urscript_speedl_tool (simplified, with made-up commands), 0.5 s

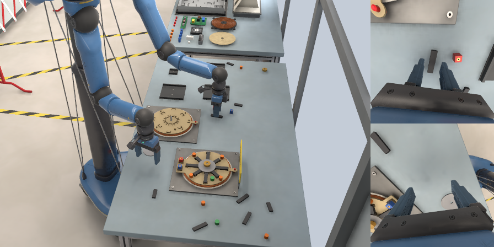R -163 1244 1232, 0 100 0, -87 0 48, 84. L 161 1282 1592, 0 100 0, 28 0 96, 37. Base. Camera 2174, 0 65 76, 100 0 0

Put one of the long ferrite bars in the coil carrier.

right: speedl(in_tool([0.000, 0.000, 0.000, 0.00, 0.00, 0.00]), a=5)
right: rq_move(26)
left: speedl(in_tool([-0.001, 0.000, 0.034, 0.00, 0.00, 0.00]), a=5)
left: rq_move(152)
set_base([0.000, 0.000, 0.000])
